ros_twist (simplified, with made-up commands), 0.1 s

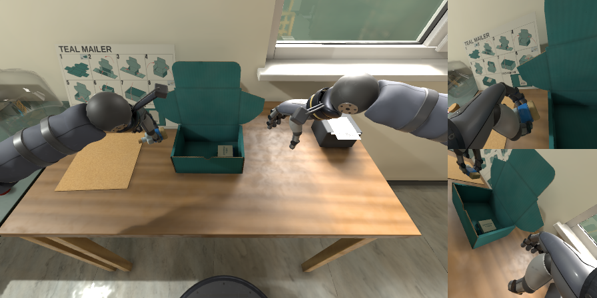R 518 -166 919, 4 2 -100, 87 49 4, 76, tips 15 1 124, 21 92 126, 4 92 125, -13 92 122, -28 94 108. L 542 208 900, 16 -22 -96, -87 -49 -3, 37, tips 15 -21 124, 24 -72 125, 6 -73 125, -10 -43 55, -22 -42 51. Base. Head 0 49. Camera 128 0 1299, 66 0 -75, 0 -100 0

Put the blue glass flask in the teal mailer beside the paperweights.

right_twist: {linear: {x: 0.000, y: 0.000, z: 0.000}, angular: {x: 0.00, y: 0.00, z: 0.00}}
right_gripper: {position: 0.075}
right_thumb: {thumb_x: 0.000, thumb_y: 0.000, thumb_z: 0.000}
right_index: {index_x: 0.000, index_y: 0.000, index_z: 0.000}
right_middle: {middle_x: 0.000, middle_y: 0.000, middle_z: 0.000}
right_ring: {ring_x: 0.000, ring_y: 0.000, ring_z: 0.000}
right_little: {little_x: 0.000, little_y: 0.000, little_z: 0.000}
left_twist: {linear: {x: -0.005, y: -0.225, z: 0.002}, angular: {x: 0.02, y: 0.00, z: -0.79}}
left_gripper: {position: 0.022}
left_thumb: {thumb_x: 0.000, thumb_y: 0.000, thumb_z: 0.000}
left_index: {index_x: 0.000, index_y: 0.000, index_z: 0.000}
left_middle: {middle_x: 0.000, middle_y: 0.000, middle_z: 0.000}
left_ring: {ring_x: 0.000, ring_y: 0.000, ring_z: 0.000}
left_little: {little_x: 0.000, little_y: 0.000, little_z: 0.000}
cmd_vel: {linear: {x: 0.000, y: 0.000}, angular: {z: 0.00}}
head: {pan: 0.00, tilt: 0.00}
